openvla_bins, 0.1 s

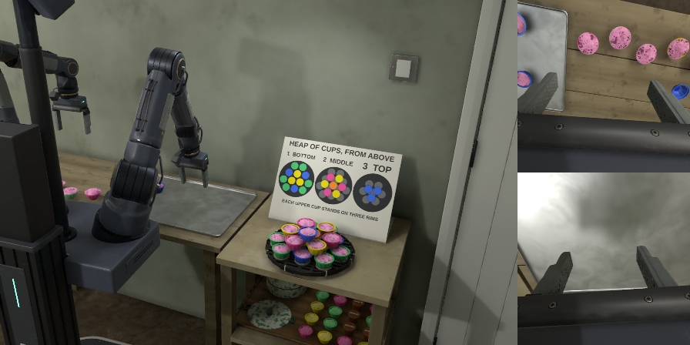R -233 34 1837, 5 84 55, -94 -15 31, 78. L -673 -160 1840, -2 91 40, -95 -14 27, 110. Base. Camera 1644, 2 -91 -41

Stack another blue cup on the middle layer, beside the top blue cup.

113 124 140 128 122 126 181 128 128 128 128 128 128 255 128 128 128
